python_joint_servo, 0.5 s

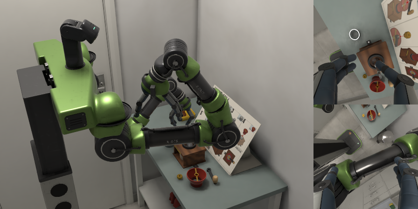R joints 14 81 134 -14 109 9, 245 -232 1385, 6 1 -100, 84 -54 4, 126, tips 0 -75 146, 12 74 147, -12 74 147. L joints 4 16 119 20 -102 157, 543 218 969, -4 2 -100, 88 -48 -4, 44, tips 0 31 146, 12 -30 147, -12 -30 147. Torso joints 589. Base. Camera -143 -1225 2103, 30 79 -54, 92 -38 -4
right.servo_j([0.245, 1.407, 2.336, -0.243, 1.908, 0.154])
right.gripper.move(0.126)
right.move_thumb(0.000, -0.075, 0.146)
right.move_index(0.012, 0.074, 0.147)
right.move_middle(-0.012, 0.074, 0.147)
left.servo_j([0.066, 0.278, 2.082, 0.341, -1.772, 2.748])
left.gripper.move(0.044)
left.move_thumb(0.000, 0.031, 0.146)
left.move_index(0.012, -0.030, 0.147)
left.move_middle(-0.012, -0.030, 0.147)
torso.move(0.589)
base.move(0.000, 0.000, 0.000)

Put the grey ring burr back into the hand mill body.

right.servo_j([0.244, 1.406, 2.335, -0.243, 1.910, 0.155])
left.servo_j([0.246, 0.052, 1.984, 0.352, -1.444, 2.625])
left.gripper.move(0.058)
left.move_thumb(0.000, 0.038, 0.146)
left.move_index(0.012, -0.036, 0.147)
left.move_middle(-0.012, -0.037, 0.147)
